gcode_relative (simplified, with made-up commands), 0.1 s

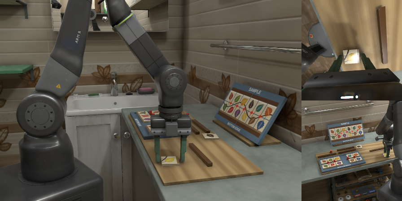R 337 -216 878, 0 0 -100, 79 -62 0, 60. Base. Camera -188 -773 1215, 62 76 -22, 77 -63 -1

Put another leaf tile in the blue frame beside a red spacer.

G91 G1 X0.0 Y0.0 Z0.0 A0.0 B0.0 C0.0 S48.3
